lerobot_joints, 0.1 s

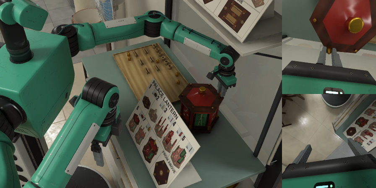R joints 101 46 -65 116 -67 115 -104, 455 -208 1308, 0 0 -100, 0 100 0, 110. L joints 88 42 -93 61 90 -85 59, 741 408 1034, 0 0 -100, -64 76 0, 17. Torso joints 732. Base. Camera 733 -708 2064, -23 68 -70, 95 31 -2
{"right_j1.pos": 100.9, "right_j2.pos": 46.4, "right_j3.pos": -65.5, "right_j4.pos": 115.8, "right_j5.pos": -67.5, "right_j6.pos": 114.9, "right_j7.pos": -103.8, "right_grip.pos": 100, "left_j1.pos": 87.5, "left_j2.pos": 42.4, "left_j3.pos": -93.1, "left_j4.pos": 60.9, "left_j5.pos": 90.4, "left_j6.pos": -84.6, "left_j7.pos": 58.6, "left_grip.pos": 15, "t1.pos": 732.1, "forward.pos": 0.0, "left.pos": 0.0, "turn_left.pos": 0.0}

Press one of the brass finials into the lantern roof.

{"right_j1.pos": 100.9, "right_j2.pos": 46.4, "right_j3.pos": -65.5, "right_j4.pos": 115.9, "right_j5.pos": -67.5, "right_j6.pos": 114.9, "right_j7.pos": -103.8, "right_grip.pos": 100, "left_j1.pos": 87.0, "left_j2.pos": 42.3, "left_j3.pos": -93.0, "left_j4.pos": 60.8, "left_j5.pos": 90.3, "left_j6.pos": -84.1, "left_j7.pos": 58.6, "left_grip.pos": 0, "t1.pos": 732.1, "forward.pos": 0.1, "left.pos": -0.1, "turn_left.pos": 0.0}
